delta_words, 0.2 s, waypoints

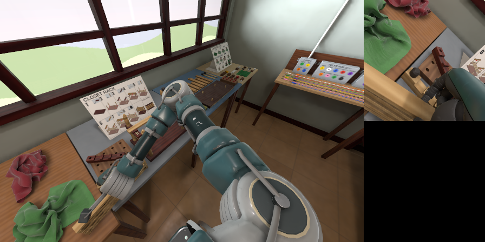R -290 575 180, -4 100 3, -85 -4 53, 12, tips 15 30 124, 15 70 125, 7 45 63, -10 43 56, -22 41 51. Base. Camera 672, 0 70 71, 100 0 0

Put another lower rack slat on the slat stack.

R down 4 tipaway 0 close 12t501512496i501487497m500499501r500500500l501500501 B500500500
